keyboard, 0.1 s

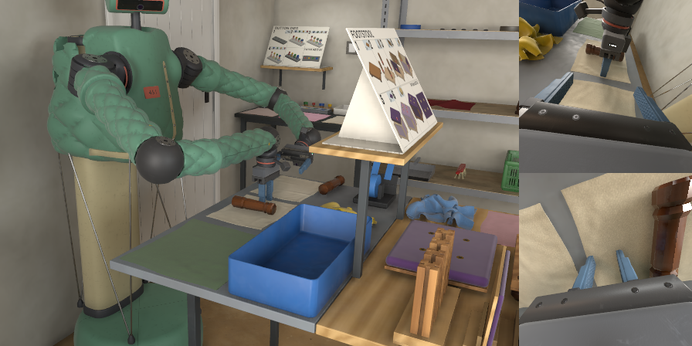R 31 571 1612, 0 100 0, -49 0 -87, 39. L 106 495 1739, -47 34 -81, -86 0 50, 110. Base. Camera 1385, 1 28 96, 100 -2 0

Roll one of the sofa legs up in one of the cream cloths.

R> a1 s1 x10
